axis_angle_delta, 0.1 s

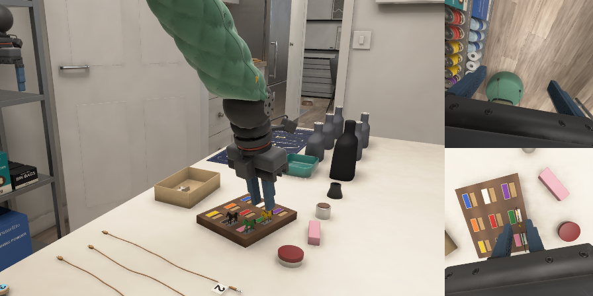R 480 -952 70, 23 -11 -97, -42 -91 0, 24. L 730 -36 210, 0 0 -100, 0 -100 0, 110. Camera -209 -1116 393, 90 33 -29, 34 -94 1

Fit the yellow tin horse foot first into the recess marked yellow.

right position: 0.1 -0.1 -0.4; rotation: -0.88 -0.48 0.07 0.1
left position: 0.0 0.0 0.0
